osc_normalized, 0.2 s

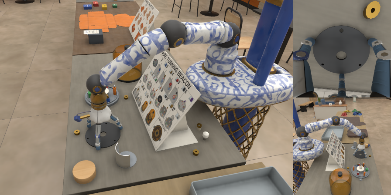R 642 148 12, 0 0 -100, -28 -96 0, 142, tips 0 -82 146, 68 39 146, -72 40 146. Base. Camera 635 848 722, -20 -77 -60, -97 23 4

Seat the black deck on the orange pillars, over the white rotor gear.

[0.003, 0.002, 0.009, 0.000, 0.000, 0.000, -0.84, 0.000, 0.000, 0.000, 0.000, 0.000, 0.000, -0.003, 0.009, -0.004, 0.000, 0.000, 0.000]
